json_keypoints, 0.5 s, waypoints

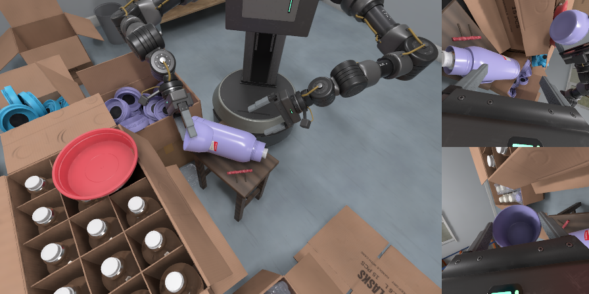R 738 -175 726, 66 46 -59, -41 -44 -80, 93. L 587 27 659, 24 -81 -54, -6 -56 83, 110. Camera 1130 4 1277, -55 -12 -83, -19 98 -1
{"right": {"points": [658.4, -230.8, 796.7, 760.4, -150.0, 770.9, 714.6, -199.9, 680.7]}, "left": {"points": [558.8, 124.7, 723.3, 583.6, -9.0, 712.6, 590.8, 64.0, 605.3]}}

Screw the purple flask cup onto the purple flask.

{"right": {"points": [640.4, -147.6, 763.9, 733.5, -60.8, 735.1, 657.1, -62.5, 666.3]}, "left": {"points": [640.8, 187.3, 751.0, 613.5, 53.9, 760.0, 701.3, 93.4, 672.6]}}
